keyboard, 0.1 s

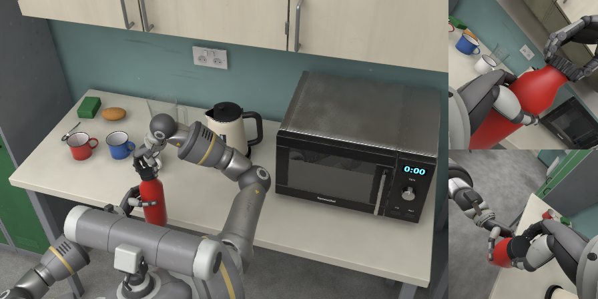R -289 1089 1113, 11 98 -14, -86 17 48, 42, tips 12 14 104, 18 69 105, 3 68 105, -11 60 102, -23 62 92. L -288 1182 1112, 98 0 19, 19 0 -98, 65, tips 12 -1 105, 18 -81 106, 3 -77 105, -11 -78 102, -24 -80 90. Camera 1368, -4 67 74, 100 5 0

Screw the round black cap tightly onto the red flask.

R> a1 f2 s1 i1 j2 x15 L> x15
